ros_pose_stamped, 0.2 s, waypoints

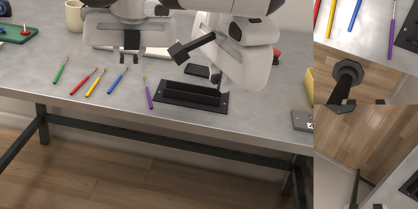R 539 -211 191, 1 0 -100, 78 63 1, 16. L 638 4 145, 1 1 -100, 43 -90 -1, 22. Camera -57 -245 516, 81 20 -56, 29 -95 8
right_pose: {position: {x: 0.5388, y: -0.2110, z: 0.1908}, orientation: {x: 0.431, y: 0.902, z: 0.002, w: 0.002}}
right_gripper: {position: 0.0162}
left_pose: {position: {x: 0.6376, y: 0.0041, z: 0.1451}, orientation: {x: -0.976, y: -0.219, z: -0.004, w: 0.006}}
left_gripper: {position: 0.0219}

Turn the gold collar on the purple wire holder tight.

finished: true
